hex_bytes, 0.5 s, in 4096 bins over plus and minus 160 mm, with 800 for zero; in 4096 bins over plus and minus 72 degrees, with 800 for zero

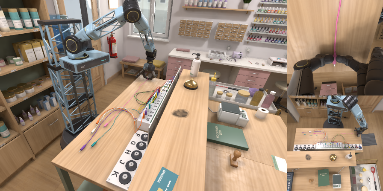R 72 675 1432, -6 100 2, -91 -6 41, 4, tips 0 -16 157, 30 116 164, 0 12 160, -30 113 166. Camera 682, 2 52 85, 100 -4 0

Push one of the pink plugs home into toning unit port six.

9BF68040480A8607E1FFF8008127F98007E48258007E17E88007CB829
